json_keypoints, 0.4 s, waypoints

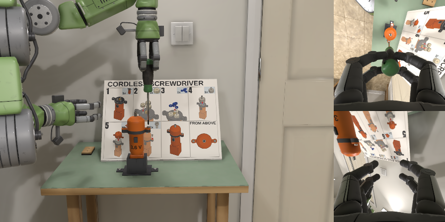R 447 -21 204, 100 0 -6, 0 100 0, 47, tips 18 -32 147, 18 32 147, -18 32 147, -18 -32 147. L 549 -176 319, 0 0 -100, 71 71 0, 11, tips 19 16 131, 18 -11 132, -18 -12 131, -18 10 132. Base. Camera -253 -808 418, 80 56 -21, 57 -82 -1
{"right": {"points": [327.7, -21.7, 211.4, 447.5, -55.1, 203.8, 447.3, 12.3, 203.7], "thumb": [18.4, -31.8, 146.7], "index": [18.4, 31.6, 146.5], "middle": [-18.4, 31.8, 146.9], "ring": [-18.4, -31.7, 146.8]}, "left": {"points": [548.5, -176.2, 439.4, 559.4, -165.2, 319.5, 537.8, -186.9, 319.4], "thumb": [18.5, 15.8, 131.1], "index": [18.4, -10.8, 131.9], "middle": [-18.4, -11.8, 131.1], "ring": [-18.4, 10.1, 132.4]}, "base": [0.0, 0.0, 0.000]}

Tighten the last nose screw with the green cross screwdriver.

{"right": {"points": [327.6, -21.3, 211.5, 447.4, -54.9, 203.9, 447.3, 12.5, 203.8], "thumb": [18.4, -31.9, 146.7], "index": [18.4, 31.4, 146.5], "middle": [-18.4, 32.0, 146.9], "ring": [-18.4, -31.3, 146.8]}, "left": {"points": [549.0, -171.2, 439.1, 548.4, -161.1, 319.1, 549.2, -181.1, 319.1], "thumb": [18.3, 2.0, 122.1], "index": [18.4, 9.2, 118.7], "middle": [-17.4, 6.6, 118.4], "ring": [-17.4, -10.0, 118.1]}}
